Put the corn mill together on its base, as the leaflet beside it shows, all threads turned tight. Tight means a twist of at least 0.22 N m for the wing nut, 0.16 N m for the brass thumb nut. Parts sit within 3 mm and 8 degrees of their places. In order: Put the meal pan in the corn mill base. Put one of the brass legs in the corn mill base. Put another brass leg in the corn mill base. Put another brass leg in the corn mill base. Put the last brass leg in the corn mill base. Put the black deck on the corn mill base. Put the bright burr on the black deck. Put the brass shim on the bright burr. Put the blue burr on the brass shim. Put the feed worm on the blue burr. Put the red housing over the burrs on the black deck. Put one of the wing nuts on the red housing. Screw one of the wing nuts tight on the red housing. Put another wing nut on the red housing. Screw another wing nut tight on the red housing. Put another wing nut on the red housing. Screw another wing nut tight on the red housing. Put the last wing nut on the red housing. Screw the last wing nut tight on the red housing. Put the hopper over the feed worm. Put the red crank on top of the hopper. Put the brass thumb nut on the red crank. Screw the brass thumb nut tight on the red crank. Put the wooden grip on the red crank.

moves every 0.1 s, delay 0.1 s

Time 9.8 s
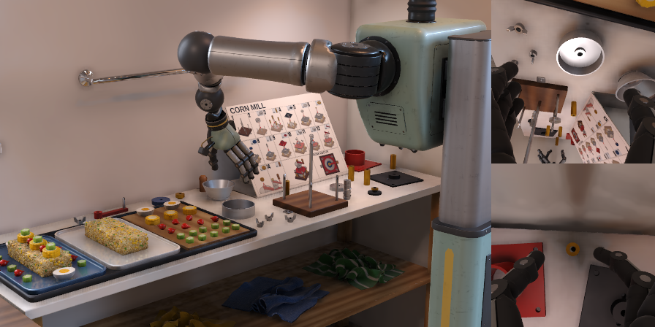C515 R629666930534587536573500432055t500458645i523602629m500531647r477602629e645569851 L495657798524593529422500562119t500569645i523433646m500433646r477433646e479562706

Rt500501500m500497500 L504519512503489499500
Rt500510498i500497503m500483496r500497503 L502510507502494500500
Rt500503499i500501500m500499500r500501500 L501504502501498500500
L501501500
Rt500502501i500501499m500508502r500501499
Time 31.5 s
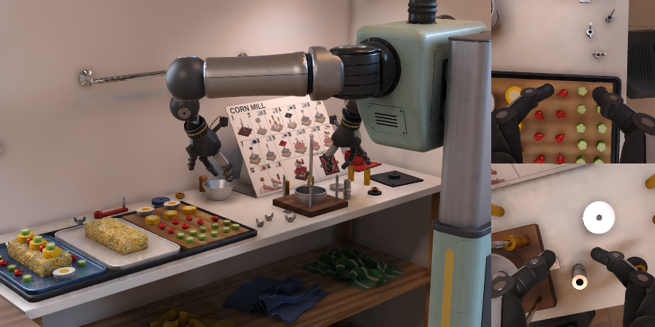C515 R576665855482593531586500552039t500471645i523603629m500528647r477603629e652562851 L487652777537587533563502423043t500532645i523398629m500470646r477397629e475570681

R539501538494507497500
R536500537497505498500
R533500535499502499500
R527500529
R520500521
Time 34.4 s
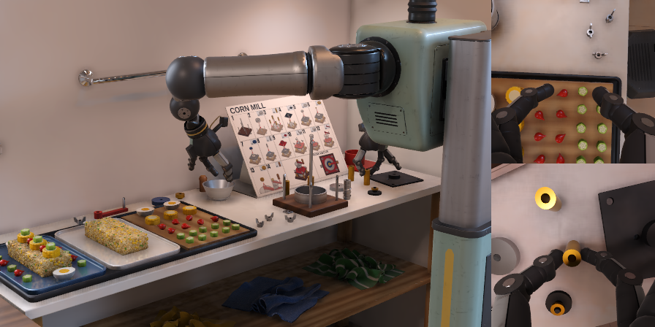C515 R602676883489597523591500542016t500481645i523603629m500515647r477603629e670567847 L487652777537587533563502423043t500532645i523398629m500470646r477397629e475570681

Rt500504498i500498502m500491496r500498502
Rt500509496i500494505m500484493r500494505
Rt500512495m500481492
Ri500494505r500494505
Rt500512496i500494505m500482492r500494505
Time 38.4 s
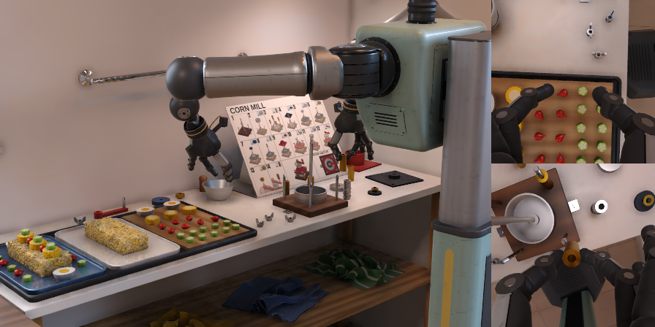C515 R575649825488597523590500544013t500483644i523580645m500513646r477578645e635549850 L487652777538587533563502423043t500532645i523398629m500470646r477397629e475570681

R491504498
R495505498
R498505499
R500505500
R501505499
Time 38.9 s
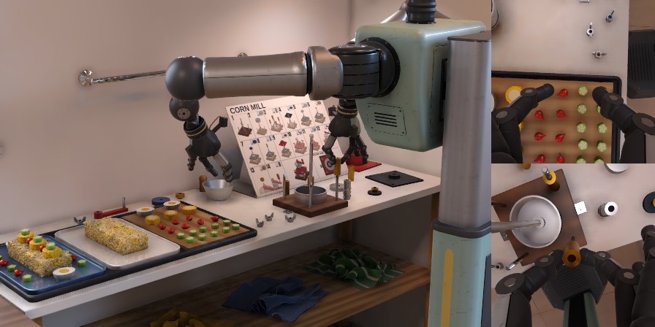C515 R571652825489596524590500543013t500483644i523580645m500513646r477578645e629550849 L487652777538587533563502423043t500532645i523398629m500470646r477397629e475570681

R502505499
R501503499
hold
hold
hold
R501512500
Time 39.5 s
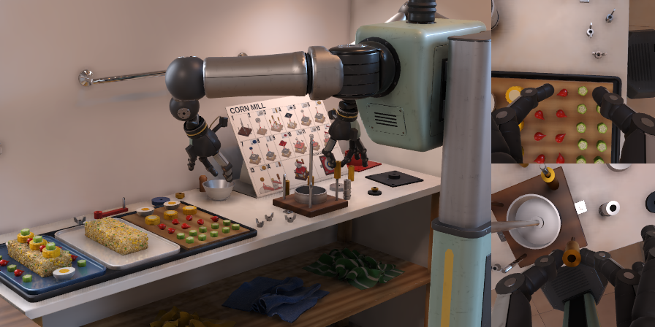C515 R571654825489596524590500543013t500483644i523580645m500513646r477578645e628552849 L487652777538587533563502423043t500532645i523398629m500470646r477397629e475570681

R501525500
R501531499
R501531499e490519500
R501525499
R501517499
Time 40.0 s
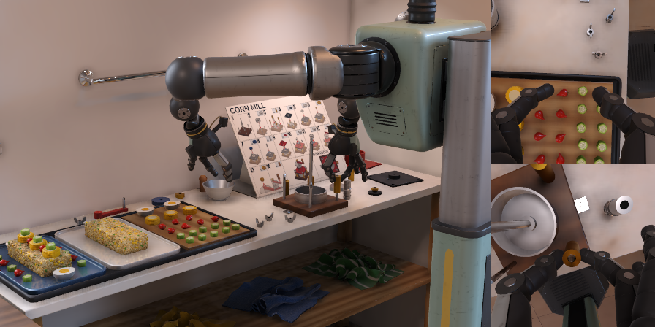C515 R571667825489596524590500543013t500483644i523580645m500513646r477578645e625560850 L487652777538587533563502423043t500532645i523398629m500470646r477397629e475570681

R501508499
hold
hold
Rt500509497m500487495
Rt500503499m500495499
Rt500499500m500501500
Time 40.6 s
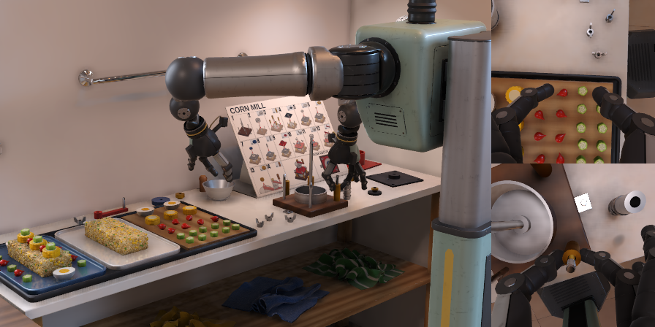C515 R571672825489596524590500543014t500482645i523580645m500514647r477578645e625563850 L487652777538587533563502423043t500532645i523398629m500470646r477397629e475570681

hold
Rt500499500
Rt500499500m500500499
Rt500497500m500503500
Rt500492500i500507496m500509500r500508496
Rt500489500i500512493m500512500r500516491
Rt500491500i500516489m500510500r500516490
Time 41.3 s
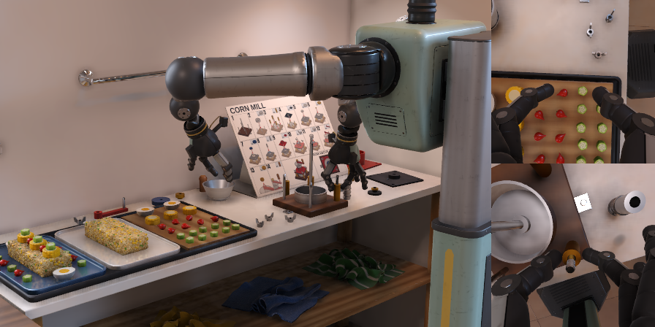C515 R571672825489596524590500543026t500476645i523583643m500520646r477582643e625563850 L487652777538587533563502423043t500532645i523398629m500470646r477397629e475570681

Rt500496500i500514489r500515490
Ri500510492r500510493
Ri500507495r500506495
Rr500503498
R499496500i500502499r500502498
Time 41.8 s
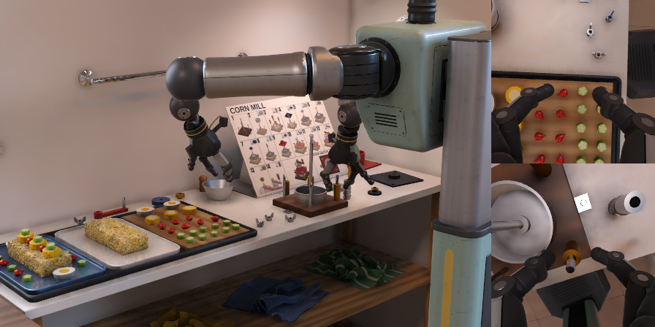C515 R571672825489596524590500543040t500470645i523602630m500528646r477600632e625563850 L487652777538587533563502423043t500532645i523398629m500470646r477397629e475570681

R495486502
R492478506
R493484521i500501499
R496494538
R506497547
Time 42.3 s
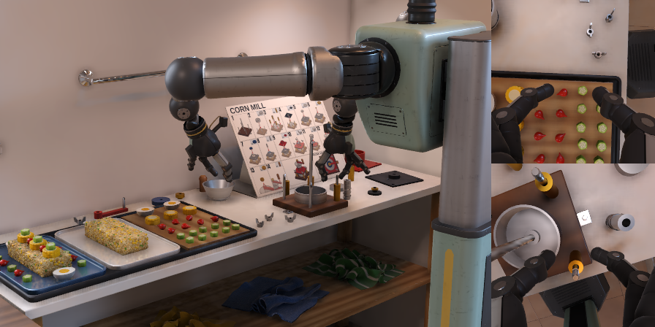C515 R568665834489596524590500543040t500470645i523601631m500528646r477603629e630559850 L487652776538587533563502423043t500532645i523398629m500470646r477397629e475570681

R516494550e540496503
R522492550e540495501
R523492548e540502499
R523495548500500500500e536510498
R522497549
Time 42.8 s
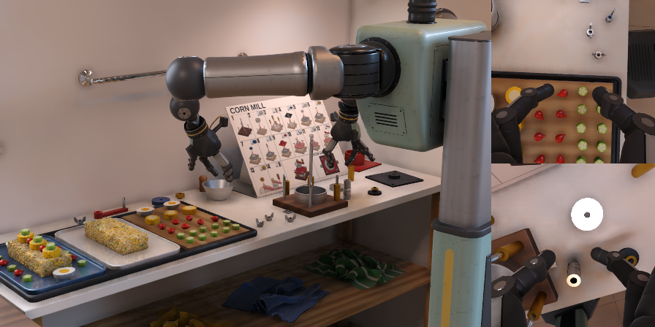C515 R577662859489596524590500543040t500470645i523601631m500528646r477603629e648558851 L487652777537587533563502423043t500532645i523398629m500470646r477397629e475570681

R520499549500501500500
R519502548
R518505546500501500500
R516507540
R512506531
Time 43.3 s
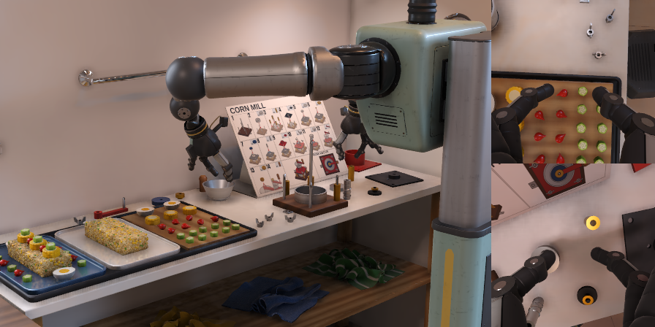C515 R588664886489597523591500542040t500470645i523601631m500528646r477603629e659561850 L487652777537587533563502423043t500532645i523398629m500470646r477397629e475570681

R507505520
R503502510
R501500504
R501499500
hold
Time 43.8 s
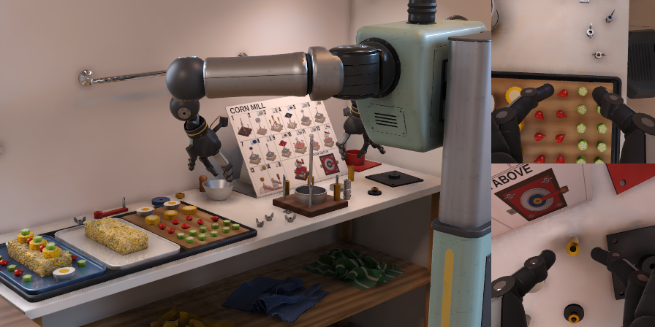C515 R590666895489597523591500542040t500470645i523601631m500528646r477603629e659563850 L487652777537587533563502423043t500532645i523398629m500470646r477397629e475570681

hold
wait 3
R499498498
hold
hold
hold
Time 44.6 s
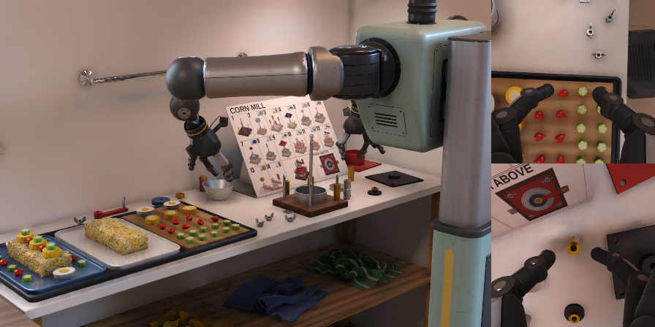C515 R590666895489597523591500542040t500470645i523601631m500528646r477603629e659563850 L487652777537587533563502423043t500532645i523398629m500470646r477397629e475570681

R501512499t500503500m500497500
R501524499t500505500m500495500
R501524499
R500518499t500505500m500495500
R500509499t500505500m500495500
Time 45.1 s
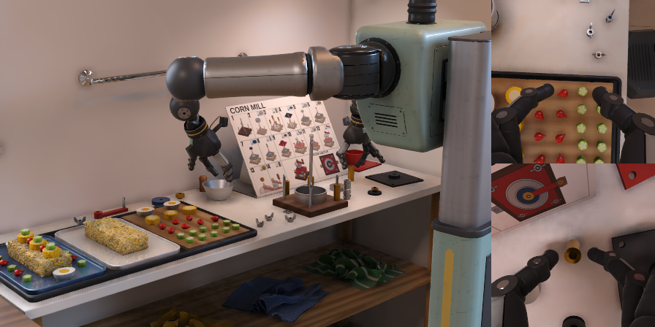C515 R590675895489597523591500542031t500475645i523601631m500524646r477603629e657566850 L487652777537587533563502423043t500532645i523398629m500470646r477397629e475570681

Rt500505500m500495500
Rt500505500m500495500
Rt500504500m500495500
Rt500504500m500495500
Rt500504500m500495500
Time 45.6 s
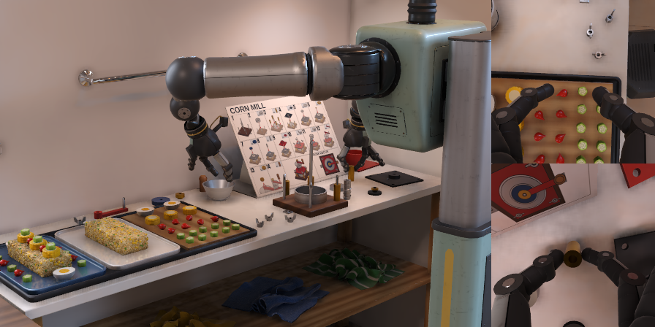C515 R590676895489597523591500542018t500481645i523601631m500517647r477603629e656567850 L487652777537587533563502423043t500532645i523398629m500470646r477397629e475570681

Rt500501500m500499500
Rt500505498i500500499m500492496r500498502
Rt500509496i500497502m500485493r500494505
Rt500512495i500494505m500481492
R500496498i500494505r500494505
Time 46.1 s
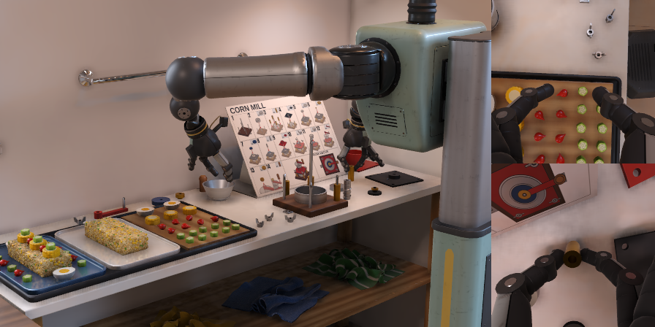C515 R590677895489597523591500542014t500483644i523597634m500514646r477599632e656567850 L487652777538587533563502423043t500532645i523398629m500470646r477397629e475570681

R501485493t500512496i500496503r500494505
R501474487500501500500i500496502r500494505
R502470474i500497502r500493505
R503471461500501500500i500497502m500482492
R503473455500501500500i500494503
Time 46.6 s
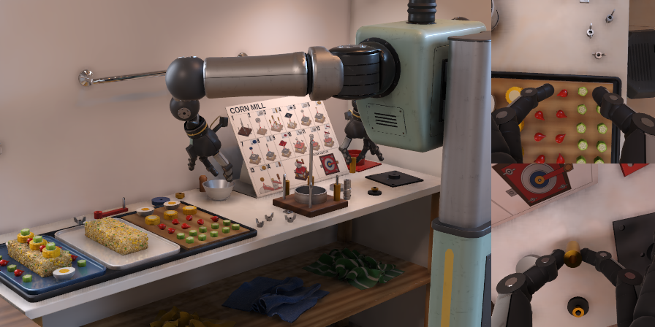C515 R591666886489597523591500541013t500483644i523590639m500514646r477590639e661564849 L487652777538587533563502423043t500532645i523398629m500470646r477397629e475570681

R502475453500501500500i500496502r500498501
R497477453500502500500i500497502r500498501
R492479453500502499500i500496502r500497502
R487483453500502499500i500496502r500496502
R482485453499502500500i500498501
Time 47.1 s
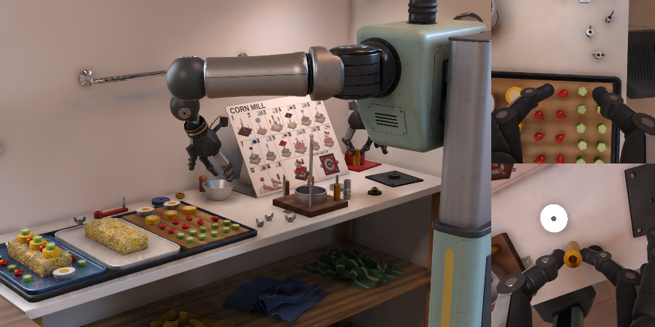C515 R589654861490596525592500538013t500483645i523583643m500514646r477586641e666561848 L487652777538587533563502423043t500532645i523398629m500470646r477397629e475570681

R478486453499502500500i500498501r500499501e460484506
R475487455r500498501e452478505
R473489457500502500500r500499500e445475501
R472491457500502500500r500501499e439474496
R471492458500502499500i500499500r500499500e439474492
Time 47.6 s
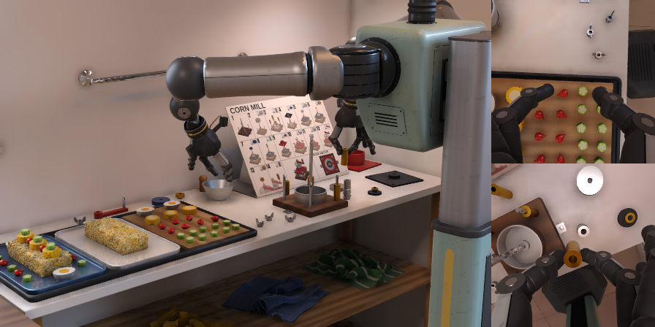C515 R576648836491596525594500535013t500483645i523580644m500514646r477582643e645551850 L487652777538587533563502423043t500532645i523398629m500470646r477397629e475570681

R470492458499502500500e440477486
R469493458499502500500e442483483
R470494459i500498501r500497501e445484478
R474498464500501500500e451485476
R478503470r500497501e459492478
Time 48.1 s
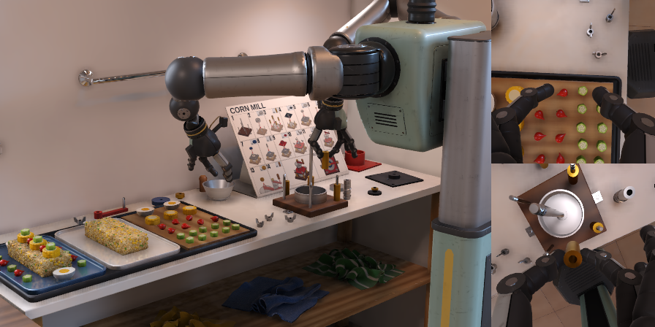C515 R559645814492597525595499532013t500483645i523579645m500514646r477580644e612539842 L487652777538587533563502423043t500532645i523398629m500470646r477397629e475570681

R487508481e475505489
R496510491e488510497
R500507498e495505499
R501503500500500501500e498503500
hold
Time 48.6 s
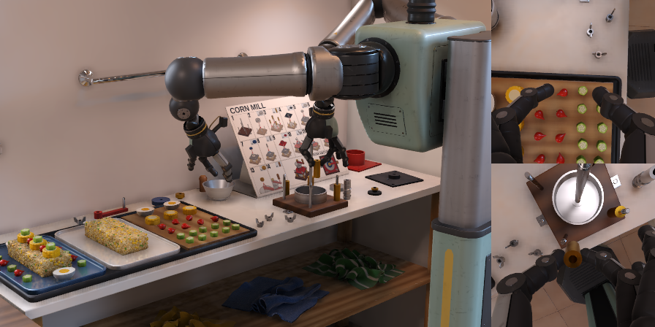C515 R554649807492597525595499532013t500483645i523577645m500514646r477578645e599539835 L487652777538587533563502423043t500532645i523398629m500470646r477397629e475570681

hold
hold
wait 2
R502500501
hold
hold
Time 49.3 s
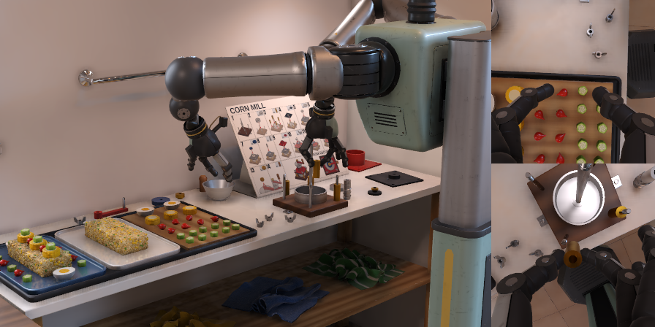C515 R554649807492597525595500532013t500483645i523577645m500514646r477578645e599539836 L487652777538587533563502423043t500532645i523398629m500470646r477397629e475570681

hold
R495500499
R490502499499500499500
R491504499
R495505499
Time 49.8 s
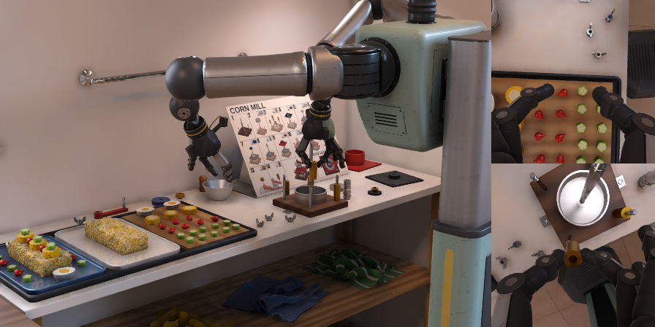C515 R551650807493597524595499532013t500483645i523577645m500514646r477578645e598540835 L487652777538587533563502423043t500532645i523398629m500470646r477397629e475570681

R498505500
R501505500
R502505500
R501505500
R501503500
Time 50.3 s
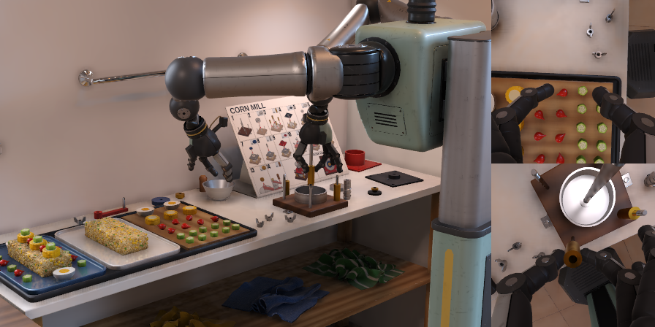C515 R550653807493597524595499532013t500483645i523577645m500514646r477578645e596543835 L487652777538587533563502423043t500532645i523398629m500470646r477397629e475570681

hold
hold
hold
R501512500
R501525500
R501531499
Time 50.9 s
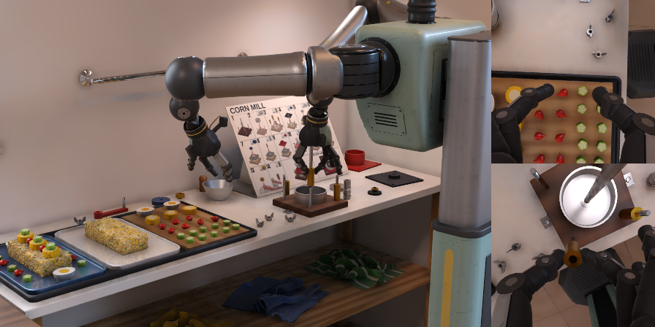C515 R550656807493597524595499532013t500483645i523577645m500514646r477578645e595545835 L487652777538587533563502423043t500532645i523398629m500470646r477397629e475570681

R501531499
R502525499500500500500
R501517500
R501508500
hold
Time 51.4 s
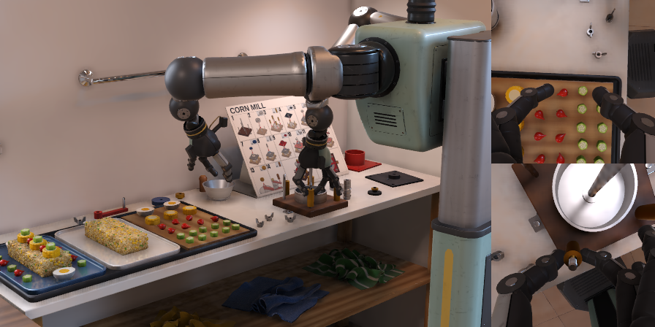C515 R550671807493597524595499531013t500483645i523577645m500514646r477578645e591556835 L487652777538587533563502423043t500532645i523398629m500470646r477397629e475570681

hold
R502499500t500509497m500486495
Rt500503499m500495499
Rt500499500m500501500
hold
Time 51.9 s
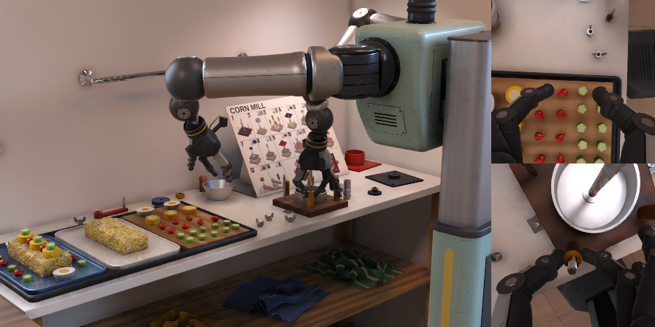C515 R550672807493597524595499531015t500483645i523577645m500515647r477578645e591556835 L487652777538587533563502423043t500532645i523398629m500470646r477397629e475570681

Rt500499500
Rt500499500m500500499
Rt500497500m500503500
Rt500493500i500508496m500508500r500508496
Rt500490500i500514492m500510500r500514492
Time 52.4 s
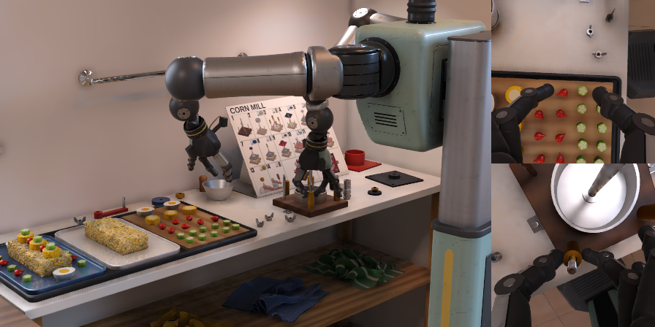C515 R550672807493597524595499531020t500480645i523578645m500518646r477578645e591556835 L487652777538587533563502423043t500532645i523398629m500470646r477397629e475570681

Ri500517489m500509500r500514492
Ri500513491r500513492
Ri500512491r500510493
Ri500508494r500509493
R501499499t500499500
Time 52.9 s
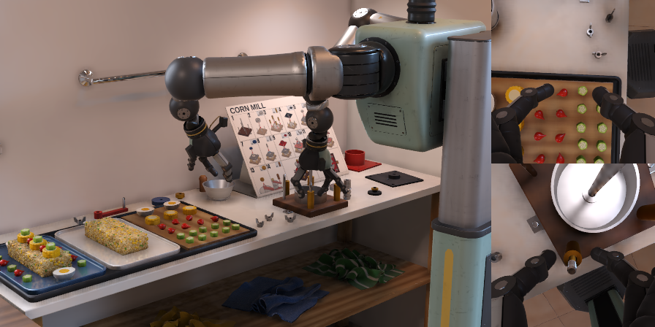C515 R550672807493597524595499531039t500471645i523598632m500528647r477597633e591556835 L487652777538587533563502423043t500532645i523398629m500470646r477397629e475570681

R501496499i500503498r500504497e498496498
R501483500e502486499
R501469500
R503457500
R507451501500499500500
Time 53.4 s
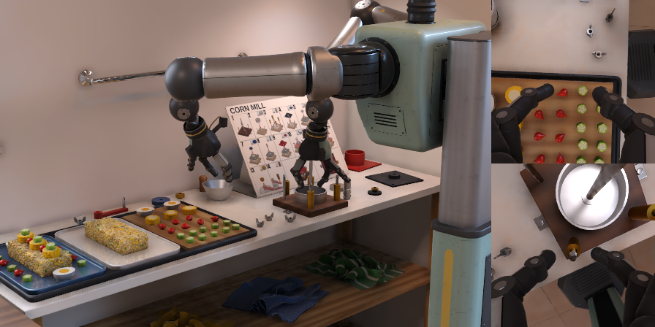C515 R550662807493597524595499531040t500471645i523603629m500528647r477603629e592551834 L487652777538587533563502423043t500532645i523398629m500470646r477397629e475570681

R517453502500496500500
R524462506500493500500
R516481522500490500500
R502498539500488500500e534500515
R487507546500487500500e524508512
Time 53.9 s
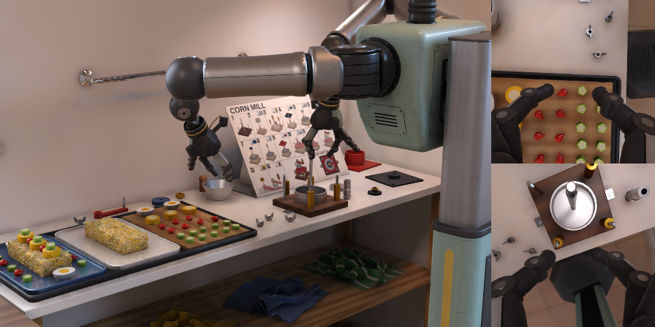C515 R557644813490597523590499543040t500470645i523603629m500528647r477603629e608537839 L487652776538587533563502423043t500532645i523398629m500470646r477397629e475570681

R477508546500487500500e515510509
R473508544500486500500e507511506
R472509542500486501500
R472513541500487501500e498522506
R474518539501489501500e493527505
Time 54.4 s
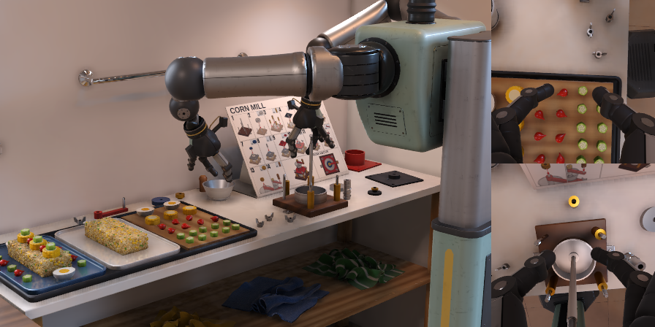C515 R543649838484597519576500565040t500470645i523603629m500528647r477603629e616542844 L487652777538587533563502423043t500532645i523398629m500470646r477397629e475570681

R480527531501491501500e489524502
R486532519500494501500e488526501
R493529509e492529502
R499522502e496525502
R501512499e499513501
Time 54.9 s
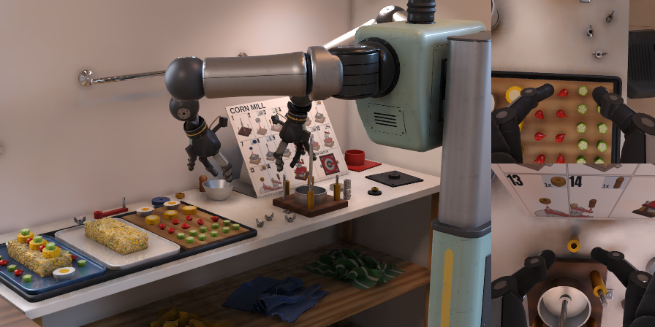C515 R534664851482597517568500573040t500470645i523603629m500528647r477603629e612556846 L487652777538587533563502423043t500532645i523398629m500470646r477397629e475570681

R501505499e496505499
hold
hold
hold
hold
R502512499t500502500m500498500
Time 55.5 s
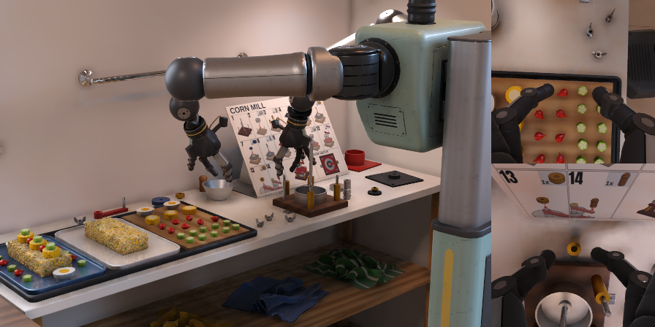C515 R534666851481597517568500573040t500470645i523603629m500528647r477603629e612558846 L487652777538587533563502423043t500532645i523398629m500470646r477397629e475570681

R502523500t500505500m500495500
R502524501t500505500
R501517500t500505500m500495500
R501509499t500505500m500495500
R501502499t500505500m500495500
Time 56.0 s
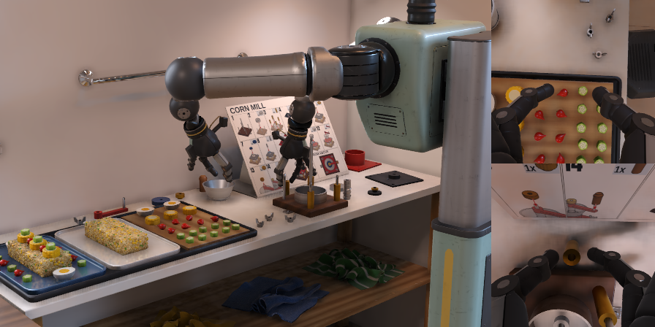C515 R535676851481597517568500573031t500475645i523603629m500523646r477603629e610564846 L487652777538587533563502423043t500532645i523398629m500470646r477397629e475570681

Rt500505500m500495500
Rt500505500m500495500
Rt500505500m500495500
Rt500505500m500495500
Rt500500499m500498500
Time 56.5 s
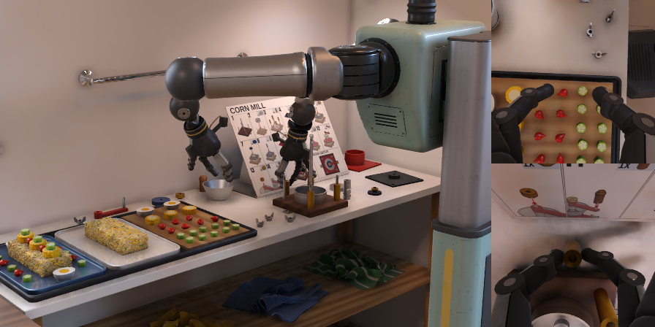C515 R535676851481597517568500573017t500482645i523603629m500516647r477603629e610565846 L487652777538587533563502423043t500532645i523398629m500470646r477397629e475570681

Rt500504498i500499501m500493497r500499501
Rt500509496i500496503m500486494r500496503
Rt500513495i500493506m500481491r500493506
Ri500494505m500482492r500494505
Ri500494505r500494505
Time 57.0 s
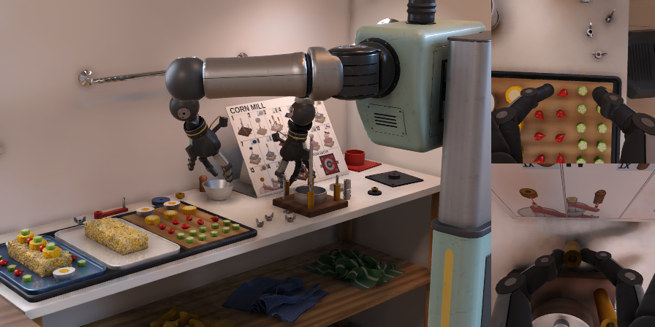C515 R535677851481597517568500573013t500483644i523599632m500514646r477599632e610565846 L487652777538587533563502423043t500532645i523398629m500470646r477397629e475570681

Ri500494505r500494505
Ri500494504r500494504
hold
Ri500496502r500496502
Ri500495503r500495503
R501496500i500494503r500494503
